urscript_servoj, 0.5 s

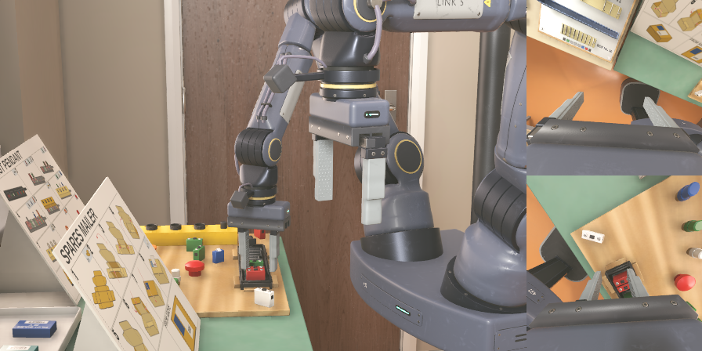R joints -12 24 -3 125 -31 38 -17, 357 -170 66, 0 0 -100, 78 -63 0, 46. L joints 6 14 -2 74 -19 90 -9, 450 369 317, 0 0 -100, 0 -100 0, 110. Torso joints 486. Base. Camera 841 1131 523, -35 -92 -20, -93 36 0
servoj([-0.2097, 0.4266, -0.0583, 2.1807, -0.5361, 0.6615, -0.2890]) # right
rq_move(149) # right
servoj([0.1052, 0.2383, -0.0392, 1.2846, -0.3371, 1.5674, -0.1505]) # left
rq_move(0) # left
set_torso([0.486])
set_base([0.000, 0.000, 0.0000])

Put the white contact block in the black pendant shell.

servoj([-0.4341, 0.5577, -0.0943, 2.0760, -0.4577, 0.6800, 0.1775]) # right
servoj([0.1056, 0.2373, -0.0392, 1.2854, -0.3363, 1.5675, -0.1510]) # left
set_base([0.000, 0.000, 0.0002])
